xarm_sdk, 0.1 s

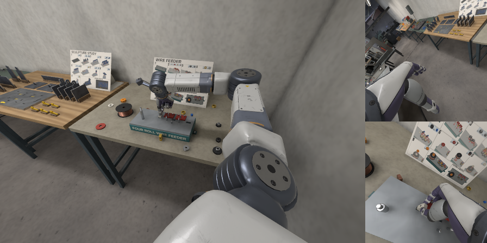R 543 -485 82, 10 21 -97, 31 -94 -17, 0, tips 15 36 124, 16 58 125, 7 45 63, -10 42 56, -22 41 51. L 514 366 574, 0 0 -100, -100 0 0, 96, tips 15 12 123, 21 -106 124, 4 -106 125, -13 -107 122, -28 -104 102. Base. Head -55 40. Camera 99 -69 509, 45 -63 -64, -81 -58 0
right.set_servo_cartesian([542.9, -485.4, 82.2, -170.1, -8.9, 16.8])
right.set_gripper_position(3)
right.move_thumb(14.9, 36.0, 124.1)
right.move_index(15.8, 57.6, 125.3)
right.move_middle(6.5, 45.0, 63.1)
right.move_ring(-10.4, 42.2, 56.0)
right.move_little(-21.7, 41.5, 51.2)
left.set_servo_cartesian([514.5, 366.4, 574.4, 180.0, 0.0, -90.0])
left.set_gripper_position(850)
left.move_thumb(15.0, 12.0, 123.1)
left.move_index(21.1, -105.7, 124.2)
left.move_middle(4.0, -106.2, 125.3)
left.move_ring(-12.5, -106.9, 121.5)
left.move_little(-28.1, -104.4, 102.2)
base.move(0.0, 0.0, 0.0)
head.move(-54.5, 39.6)

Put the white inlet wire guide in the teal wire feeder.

right.set_servo_cartesian([544.4, -482.9, 81.9, -174.4, -5.6, 17.4])
right.set_gripper_position(0)
right.move_thumb(16.8, 50.7, 119.2)
right.move_index(17.8, 44.6, 120.4)
right.move_middle(6.5, 44.4, 63.2)
right.move_ring(-10.0, 41.9, 56.3)
right.move_little(-21.3, 41.4, 51.2)
left.set_servo_cartesian([514.7, 366.5, 574.2, 180.0, 0.0, -90.0])
base.move(0.0, 0.1, 0.0)
head.move(-54.4, 39.6)
